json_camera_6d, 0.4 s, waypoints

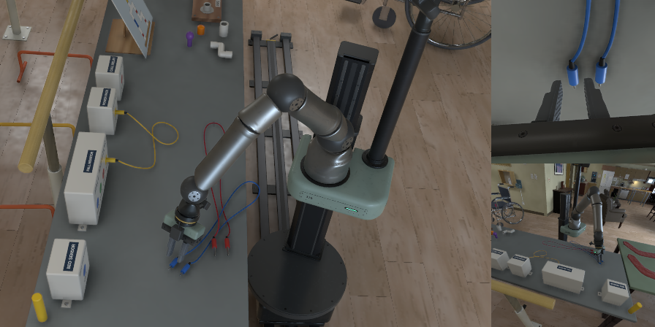R -201 262 1777, -28 86 43, 86 43 -29, 27. Base. Camera 1523, 10 -68 -72
{"arm": {"position": [-0.201, 0.262, 1.777], "rotation": [0.434, -0.290, 0.853, 0.857, 0.426, -0.291], "gripper": 0.027}, "base": [0.000, 0.000, 0.000]}

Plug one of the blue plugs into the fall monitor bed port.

{"arm": {"position": [-0.202, 0.273, 1.790], "rotation": [0.452, -0.343, 0.823, 0.856, 0.426, -0.292], "gripper": 0.027}, "base": [0.000, 0.000, 0.000]}
